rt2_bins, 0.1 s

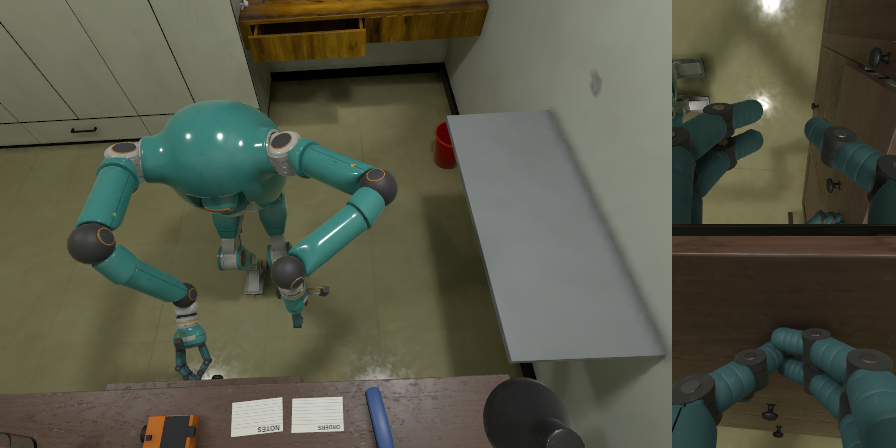R 636 -71 716, 87 9 -49, 10 -99 0, 0, tips 0 -7 144, 12 0 142, -12 2 146. L 515 248 876, 1 -1 -100, 100 -3 1, 28, tips 0 23 145, 12 -22 146, -12 -22 147. Base. Camera 858 371 1840, -53 -1 -85, 5 100 -5

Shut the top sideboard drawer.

0 129 128 128 128 128 128 255 128 128 128 128 128 128 128 128 128 128 128 128 128 128 128 198 128 128 128 128 128 128 128 128 128 128 128 128
